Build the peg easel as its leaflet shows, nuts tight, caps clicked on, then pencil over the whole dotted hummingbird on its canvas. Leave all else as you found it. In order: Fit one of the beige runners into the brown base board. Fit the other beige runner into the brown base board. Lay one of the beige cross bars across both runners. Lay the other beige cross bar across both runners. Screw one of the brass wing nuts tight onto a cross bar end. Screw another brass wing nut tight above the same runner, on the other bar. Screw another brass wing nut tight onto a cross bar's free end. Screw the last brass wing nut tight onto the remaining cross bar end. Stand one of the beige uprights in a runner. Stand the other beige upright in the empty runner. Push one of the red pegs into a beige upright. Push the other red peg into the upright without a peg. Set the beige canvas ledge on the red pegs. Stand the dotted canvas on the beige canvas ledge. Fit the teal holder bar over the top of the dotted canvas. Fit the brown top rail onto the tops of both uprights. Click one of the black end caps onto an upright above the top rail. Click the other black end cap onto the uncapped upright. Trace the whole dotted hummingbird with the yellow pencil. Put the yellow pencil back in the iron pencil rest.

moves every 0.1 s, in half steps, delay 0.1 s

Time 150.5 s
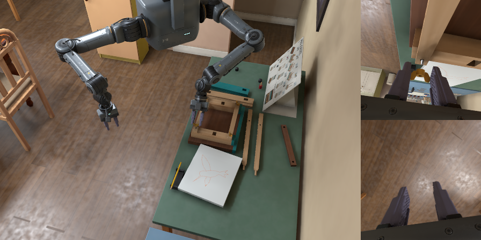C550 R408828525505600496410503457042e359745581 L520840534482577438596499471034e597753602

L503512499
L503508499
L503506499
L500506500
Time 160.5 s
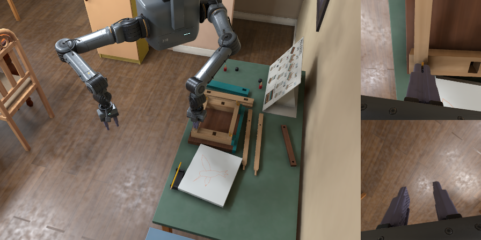C550 R408828525505600496410503457042e358745581 L520843533500600500586501449002e562745586

L500500500499602502500
L500500500499602502500
L500500500497604501500e496482500
L500500500499604502500e503496499
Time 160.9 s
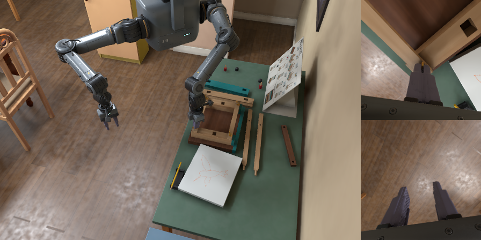C550 R408828525505600496410503457042e358746581 L520843533500600501526501404002e559738585

L500500500499602502500e504500500
L500500500499602502500e502500501
L500500500501602503500e504500500
L500500500501602503500e504500500
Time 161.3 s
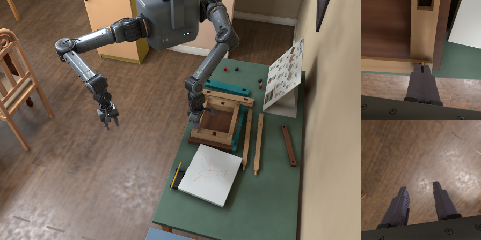C550 R408828525505600497410503457042e359744581 L520843533501600500451500413002e559737585

L500500500501604503500e504502500
L500500500501606503500e504500500
L502500501501602503500e502498501
L502500501502580501500
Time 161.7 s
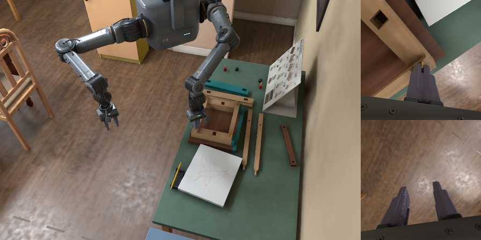C550 R408828525505600496410503457042e358745581 L520843533500600500408500461002e559737585

L500500500500472500500e500498500
hold
hold
hold
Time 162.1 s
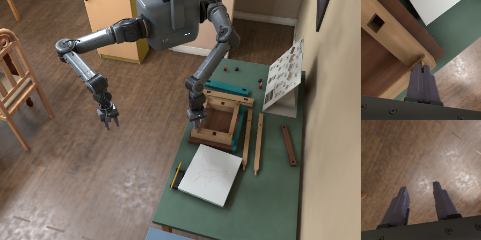C550 R408828525505600496410503457042e358745581 L520843533500600499405499468002e559737585

hold
L500500500500496500518
hold
hold
hold
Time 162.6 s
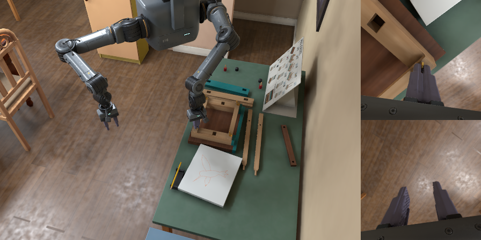C550 R408828525505600496410503457042e358745581 L520843533500600499405500468010e559737585

hold
hold
L500494500
L500480500
L500470500
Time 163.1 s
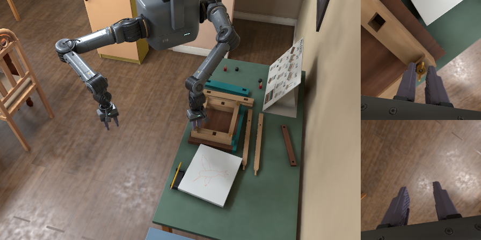C550 R408828525505600496410503457042e358745581 L520842533500600499406500466020e559737585

L500466500
L500472500
L500486500
hold
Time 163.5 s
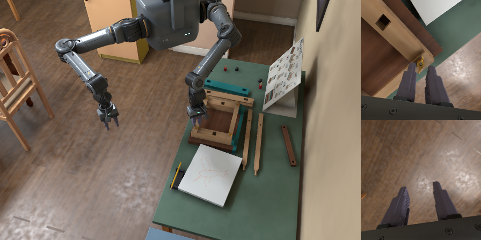C550 R408828525505600496410503457042e358745581 L520836533500600499406499466020e561732586

L500500500
hold
B502499500
B510493501
B522484501
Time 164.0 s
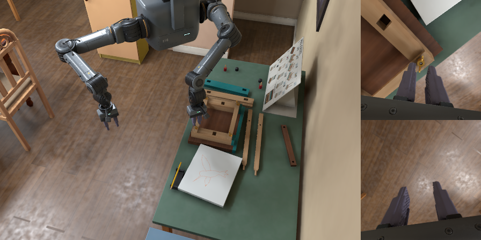C550 R408828525505600497410503457042e358745581 L520835533500600499406500466020e561732586

B534476501
B542470502
B545468503
B544469502
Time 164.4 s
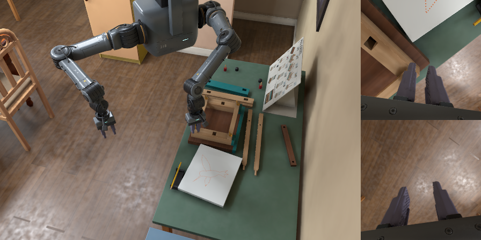C550 R405828508505600496410503456042e356745564 L517835516500600499406499466020e558732570

B537473501
B527481501
B514489501
hold
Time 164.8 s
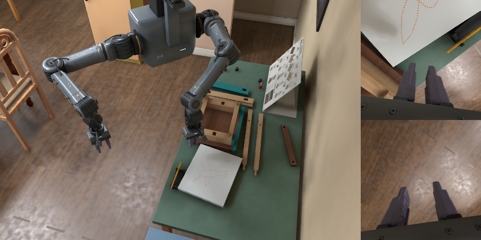C550 R402828487505600496410503456042e352745543 L514835496500600499406499465020e555732550

hold
hold
hold
hold
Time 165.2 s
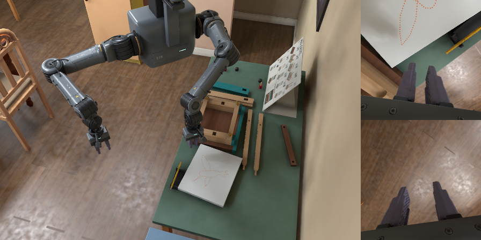C550 R402828487505600497410503456042e352745542 L514836496500600500406500465020e554732550

hold
hold
L529492514504512500500
L562484527510524498522
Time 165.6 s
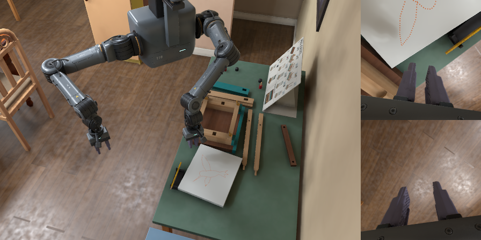C550 R402828487505600497410503456042e352745542 L514835496500600499406500465020e554732550

L585482535510526498500
L591484543510524498500
L592488543512520499500
L592492543509518500500
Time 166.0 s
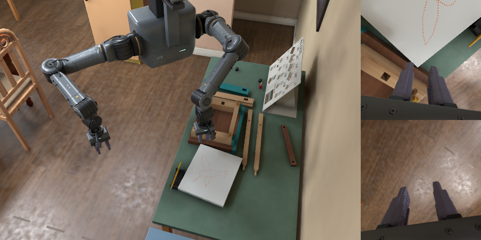C550 R402828486505600497410503456042e352745542 L530832503502600506401503483034e566726553

L594496544509516500500
L595498542509516500500
L595504542509516500500e560502533
L593510542508516502500e565518535
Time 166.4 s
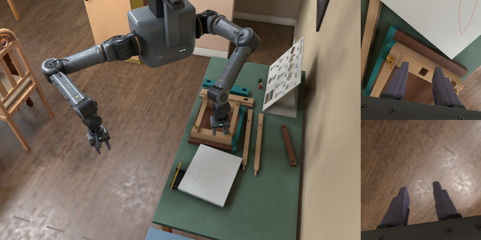C550 R402828486505600497410503456042e352745542 L551831513503599513400503496042e579722560

L592516543508516502500e557518534
L592522543509516500500e549520532
L590530540509516500500e541528526
L583540539509518500500
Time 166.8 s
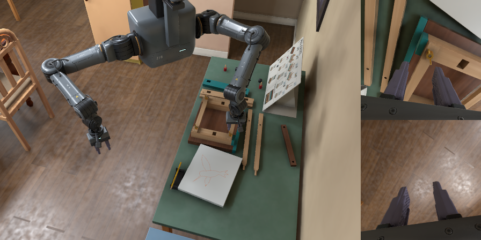C550 R402828487505600497410503456042e352745542 L572834522504598518400503509042e592726568

L576554536508516502500e529538518
L568564530508514502500e524550514
L549560523504510500500e514548507
Re500498500 L529548514503506499500e512546508
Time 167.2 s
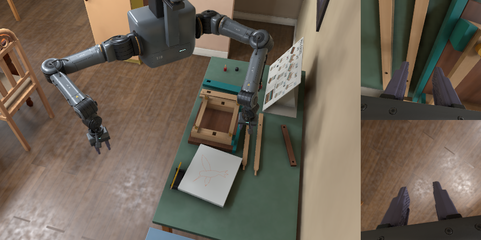C550 R402828486505600497410503456042e352745542 L589845530505597524402500521042e598735572

L514528504
L504512502500500500500
L501498498
hold
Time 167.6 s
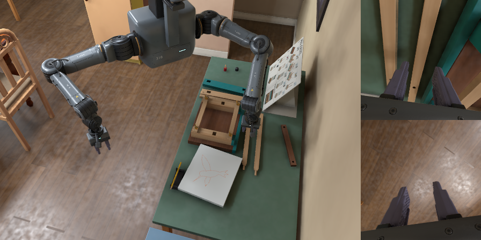C550 R402828487505600497410503456042e352745542 L593852532506597525403500524042e600741572

L500500500
L501510503
L502522505
L502538510
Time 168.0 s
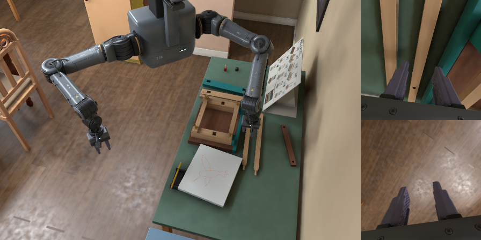C550 R402828486505600497410503456042e352745542 L593852532506597525403500523042e600741572

L503552512e501540503
L503550512e505548509
L504542511
L504528506
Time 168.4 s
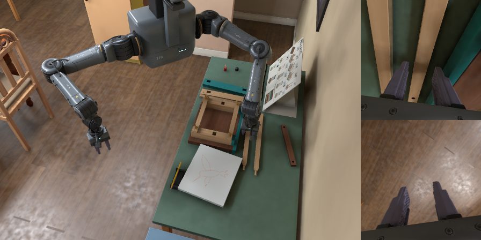C550 R402828486505600497410503456042e352745542 L593863534506597525403500524042e600749573

L501516503
hold
hold
L500500500498500499460
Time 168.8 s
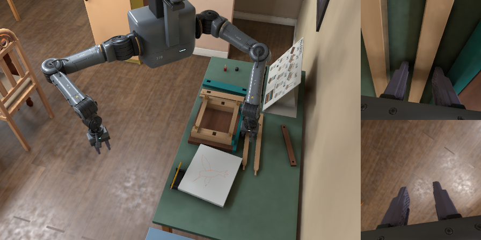C550 R402828486505600496410503456042e352745542 L594867535506597525403500523042e600752573

L502500501498500499460
L500500500500500500460
L500500500
L500500500500500500461
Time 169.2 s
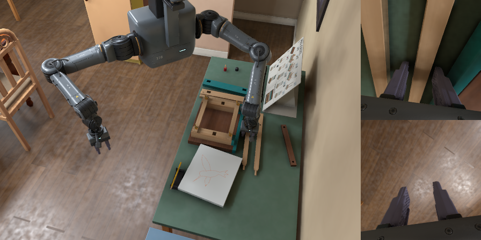C550 R402828487505600497410503456042e352745542 L594867535507597525403501523039e600752574

hold
L500500500
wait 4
L500492500
L500482500
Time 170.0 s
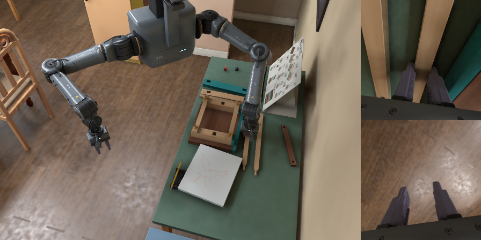C550 R402828486505600497410503456042e352745542 L594867535507597525403501523023e600752574

L500464500
L498448499502500501500
L495432497501506507500
L486424498500512513500
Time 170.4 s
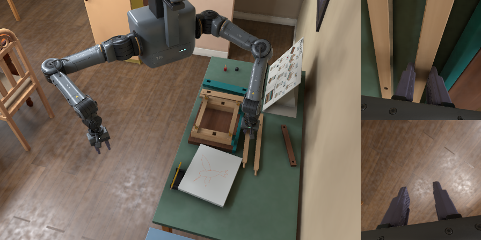C550 R402828487505600497410503456042e352745542 L594860535506597525403500524023e602748575

L472414498501520521500
L463406498504528529500
L453402496502534534500
L448402493500536538500e501438512
